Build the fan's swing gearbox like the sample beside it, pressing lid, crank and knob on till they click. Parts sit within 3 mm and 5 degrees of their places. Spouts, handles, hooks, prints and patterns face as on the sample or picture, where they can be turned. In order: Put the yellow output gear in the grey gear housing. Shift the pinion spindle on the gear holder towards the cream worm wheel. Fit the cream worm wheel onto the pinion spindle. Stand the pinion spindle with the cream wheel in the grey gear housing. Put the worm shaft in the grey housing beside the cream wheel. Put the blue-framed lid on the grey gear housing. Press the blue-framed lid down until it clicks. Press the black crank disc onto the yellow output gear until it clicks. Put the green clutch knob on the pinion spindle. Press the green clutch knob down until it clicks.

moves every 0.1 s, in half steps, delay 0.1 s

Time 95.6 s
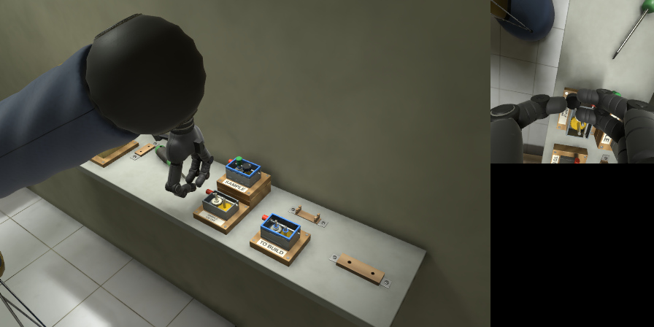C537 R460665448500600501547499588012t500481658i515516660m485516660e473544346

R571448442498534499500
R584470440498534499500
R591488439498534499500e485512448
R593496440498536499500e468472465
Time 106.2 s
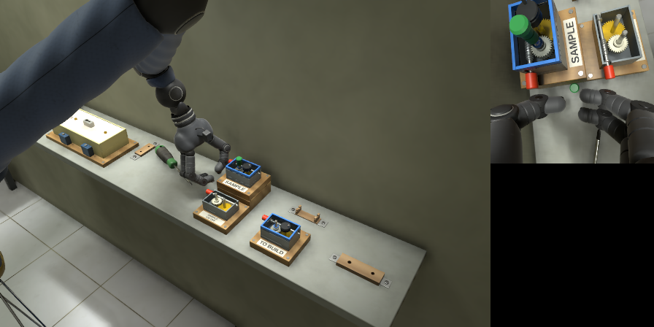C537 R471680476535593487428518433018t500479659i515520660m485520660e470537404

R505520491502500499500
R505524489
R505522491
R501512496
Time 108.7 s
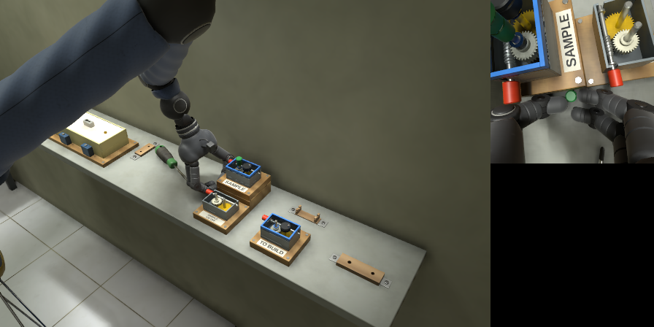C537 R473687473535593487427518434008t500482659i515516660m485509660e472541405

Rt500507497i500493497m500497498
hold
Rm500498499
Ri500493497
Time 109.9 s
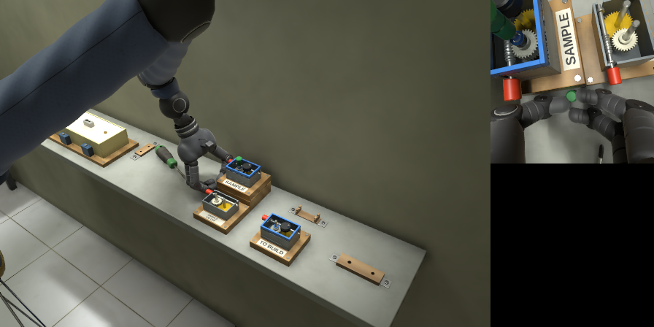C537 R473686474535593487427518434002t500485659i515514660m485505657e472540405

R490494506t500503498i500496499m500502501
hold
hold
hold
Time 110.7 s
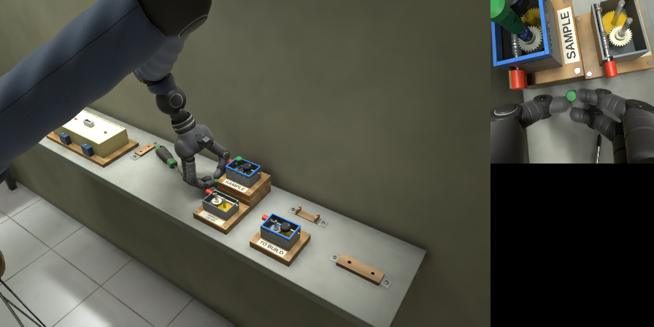C537 R471683475535593487427518434004t500485659i515514660m485507659e471539406

R468442465500492500500
R463442447500484500500
R474444433502474501500e504486391
R494448430501466502500t500504497i500495498m500499500e514506363
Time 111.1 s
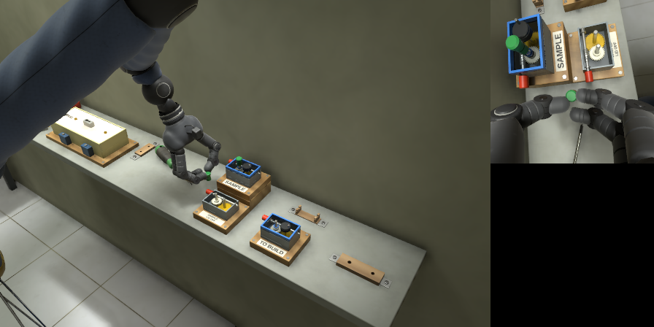C537 R465672468536593490432519429004t500485659i515514660m485507659e468531395

R520464433499462504500t500505497e521528352
R543480441499462502500t500506497i500494498m500498500e524550349
R553488448499462502500t500506496m500498499e516552355
R554492452499462502500t500507496i500493498e503546364
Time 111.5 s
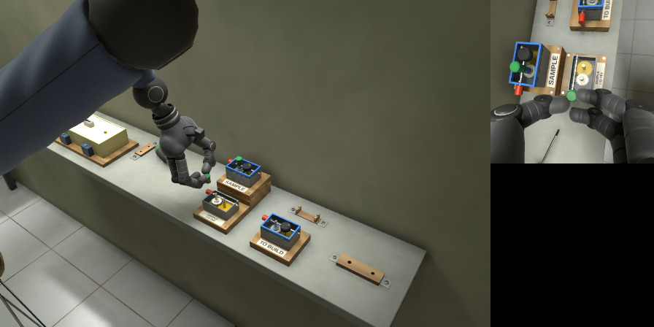C537 R469664454536593502454519414003t500485659i515514660m485506659e472536363

R553492456502462501500e501562366
R553492456502462501500e506592363
R556494455500462500500i500493497e508614370
R555496457500462500500
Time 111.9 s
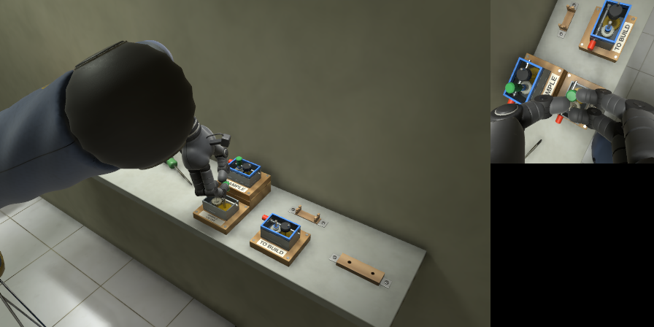C537 R481663445532594513480520404002t500485659i515514661m485505658e472550333

R553494458499464502500
R547494463498470499500
R531496475498480499500
R519496484498488499500
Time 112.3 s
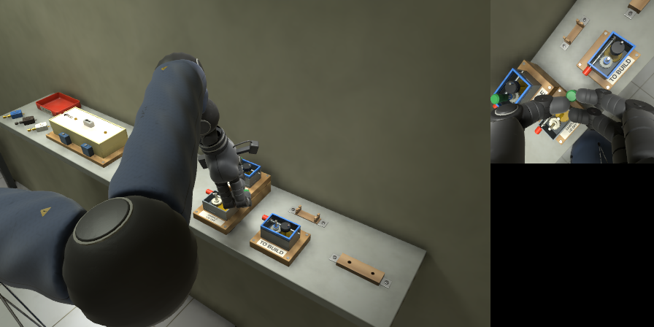C537 R493663436526594521506520402002t500485659i515514661m485505658e472575311

R514494487499492498500t500505496i500494498m500501500
R512496487499492498500t500503497i500496499m500502501
R514496485500492500500
R516496486500492500500e500552485
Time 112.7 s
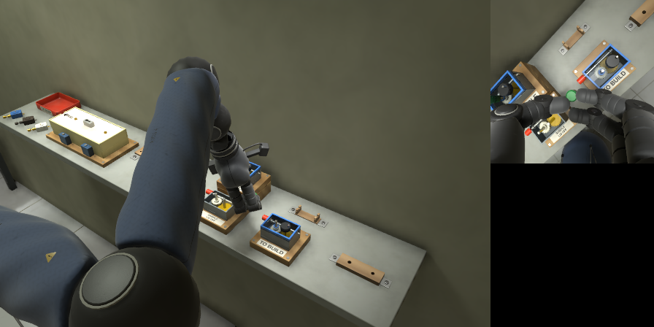C537 R497663433524594523514520403003t500485659i515514661m485506658e472586307

R514498487500492500500e496534484
R511496489498492499500t500504498e495520486
R511496489498494499500e496524484
R514498487498494499500e495522486
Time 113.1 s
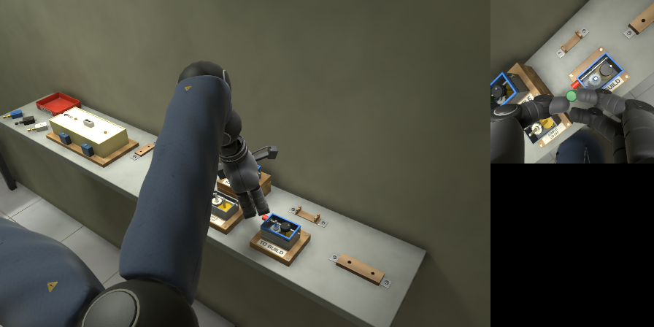C537 R501663430522594524520520404003t500484659i515514661m485507659e472592304

R514498487500494500500e493520486
R514496487500496500500e490502483
R516496488500496500500
R514496487500494500500
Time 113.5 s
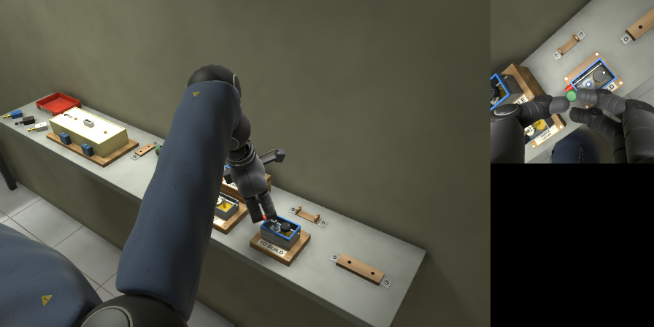C537 R504663427521595525524520405003t500485659i515514661m485507659e470594301

R511496489500494500500
R513500489500496500500
R514508487e483468485
R511512490e484464490
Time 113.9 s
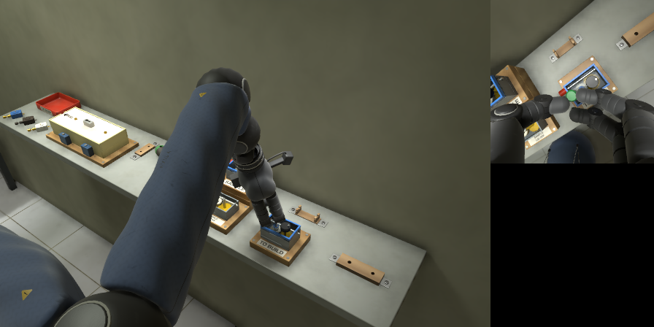C537 R508664424519595526528520406003t500485659i515514661m485507659e467589298

R503506495501500498500e489476493
hold
R496496501
hold
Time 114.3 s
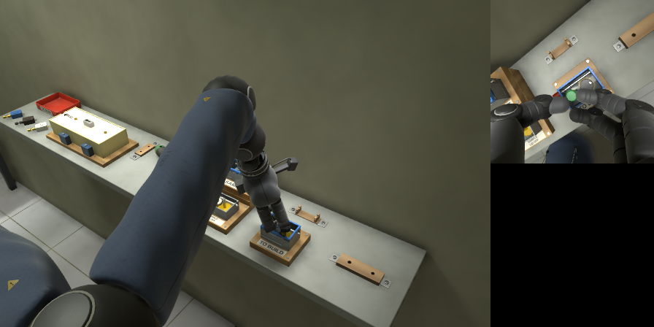C537 R510666423520595526528520406003t500485659i515514661m485507659e465585297

R498496501499500502500
R498500501497500505500e506500508
R498506501496500507500e507494512
R498508501e502486509
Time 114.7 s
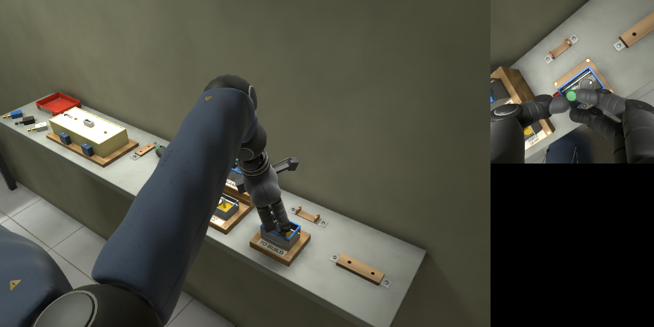C537 R510666423518595525528520406003t500485659i515514661m485507659e466585297

R498506501e495474503
R496504501e492474498
R496506499e494478500
R498506499e494476500
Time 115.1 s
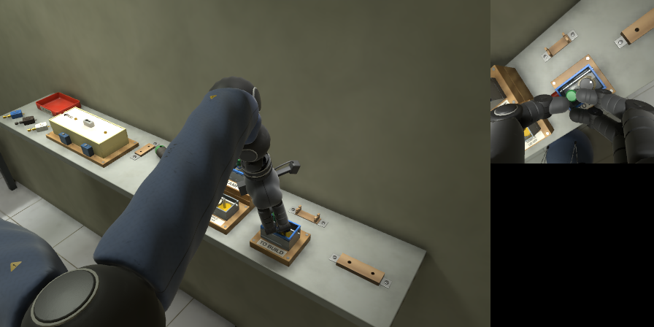C537 R509668423516596524527519406003t500485659i515514661m485507659e466580299

R498506501e494478500
R498506501
R498506501
hold
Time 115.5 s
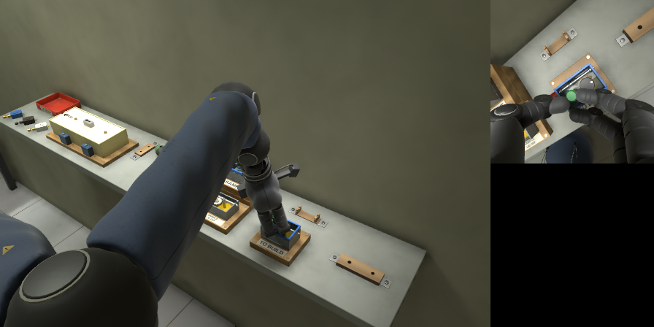C537 R509671423516596524527519406003t500485659i515514661m485507659e465576299

R498496499
Rt500504497
hold
R496496501
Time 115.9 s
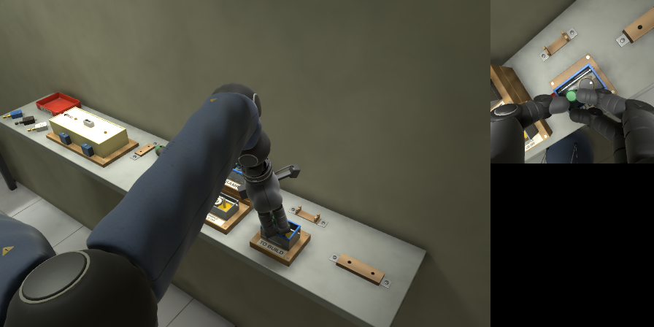C537 R510671423516596524527519406003t500485659i515514661m485507659e465576299

hold
hold
Rt500504498
Rt500501499i500498500
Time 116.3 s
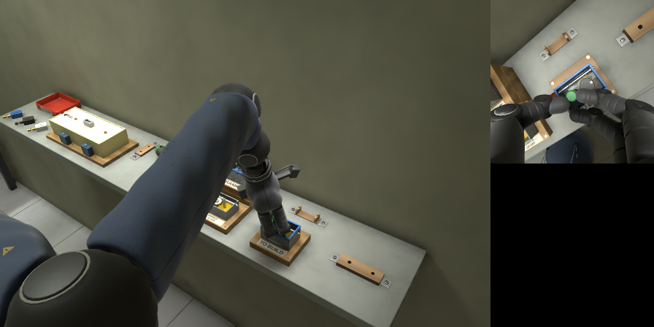C537 R509671423516596524527519406003t500485659i515514661m485507659e465576299

Rt500499500i500501500
Rt500498500i500502500m500502500
Rt500497500i500503500m500504500
R498498501t500496500i500504500m500505500
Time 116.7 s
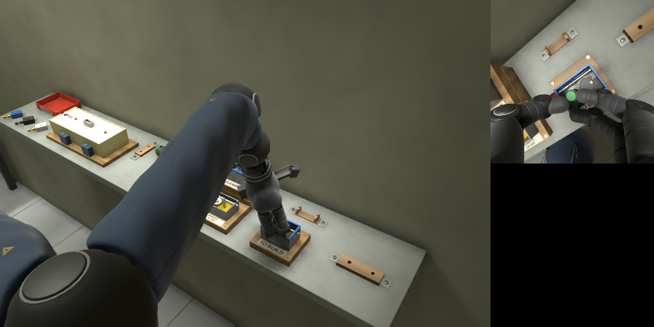C537 R509671423516596524527519406005t500483659i515515661m485507659e465576299

Rt500494500i500507500m500512501
Ri500505499
Rm500508501
hold
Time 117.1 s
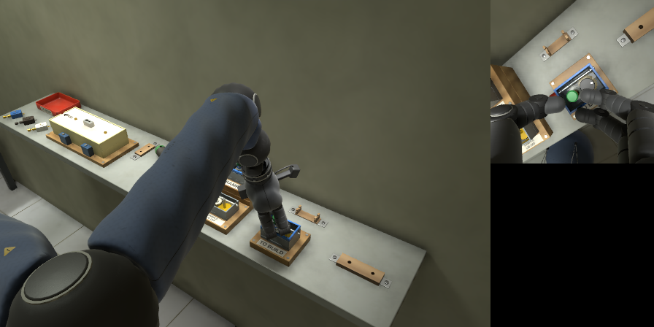C537 R510671423516596524527519406019t500478659i515521661m485517659e465576299

hold
R498492501497500503500m500501500e510516509
R497488503493500504500i500499500e523536521
R500490500490500506500e524528525
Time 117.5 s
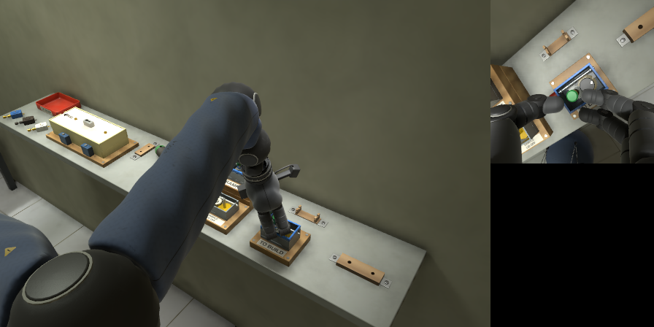C537 R509670423515596523527519406022t500477659i515522660m485521660e466577300

R501488498490500508500e515488529
R498486499488500507500
R496488501486500507500e506430547
R497490503485500508500e504420555
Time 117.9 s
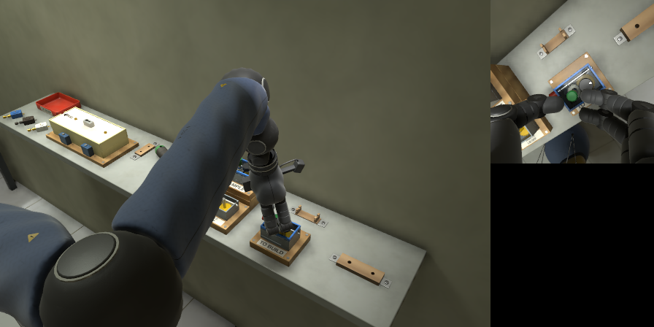C537 R510669423510598516526512404022t500477659i515521660m485521660e469575307

R501490504487500511500e502418563
R501490502485500510500e501422566
R502490501485500510500e499432564
Re500458546
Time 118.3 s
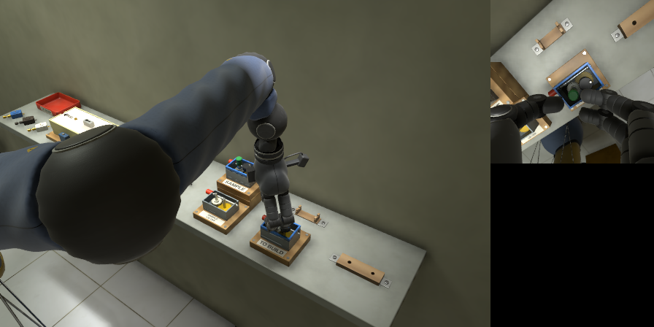C537 R510667423503600504526503403022t500477659i515521660m485521660e469556321

hold
R497496497500500500500
hold
Rt500503499i500498500m500498500
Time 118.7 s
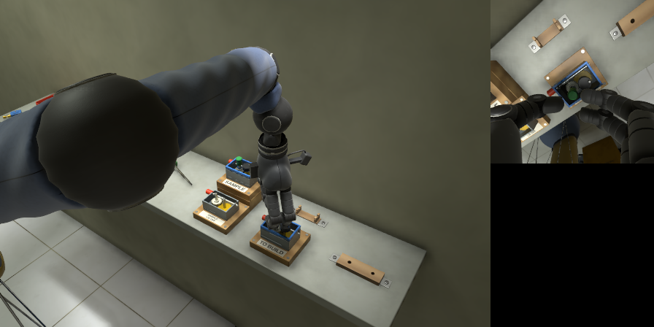C537 R510667423500600500526500403022t500477659i515521660m485521660e469549326

Rt500506499i500495500m500495500
R496498499e497490505
R497500497t500504500i500495500m500495500e493480511
Rt500503500i500495500m500495500e493482511
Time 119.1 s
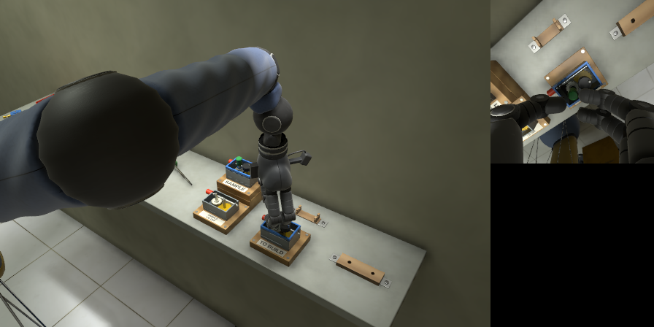C537 R510667423500600500526500403014t500481658i515517660m485518660e469548327

R496500499t500503500i500495500m500495500
Rt500503500i500495500m500495500
R498504499t500504500i500495500m500495500
R498508499t500504500i500495500m500495500
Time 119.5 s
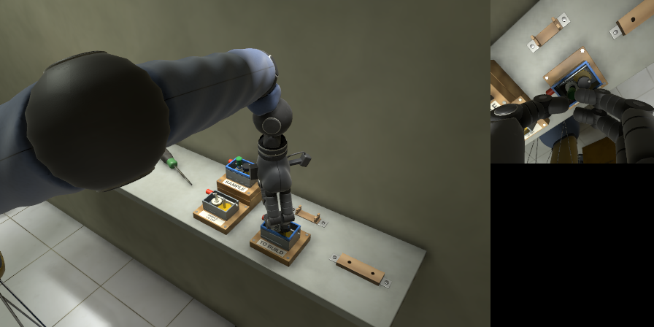C537 R510668423500600500526500403005t500485658i515512660m485512660e467545328

R498508499t500504500i500496500m500496500
R496510499t500503501
R496514499t500503501
R496518499t500501499i500498500m500497498
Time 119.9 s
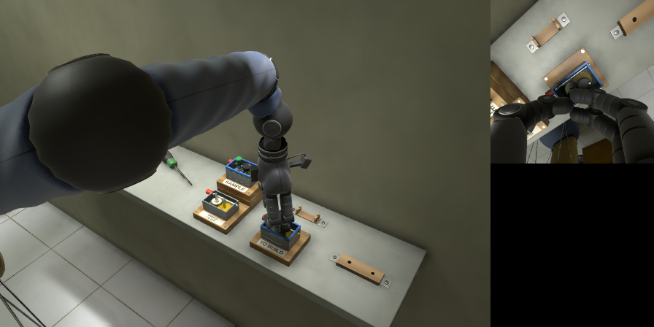C537 R510669423500600500526500403000t500491657i515506658m485507660e468546328

R497522497t500506497i500494498m500492496
R497526497t500510494i500490496m500488493
R497524497i500492498
hold
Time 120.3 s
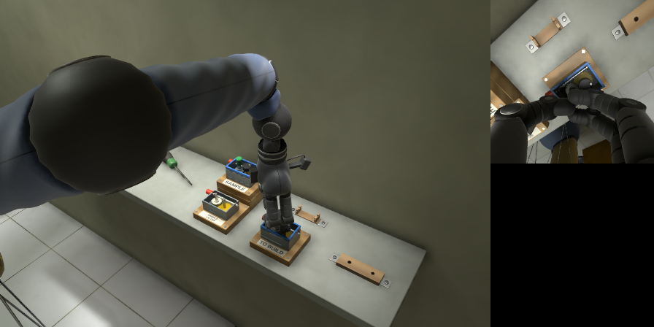C537 R510670423501600500526500403000t500493654i515503655m485503658e468547328

Rm500493496
Rt500508497
hold
R497514497
R497504497
R497496497t500505499i500497501m500497498
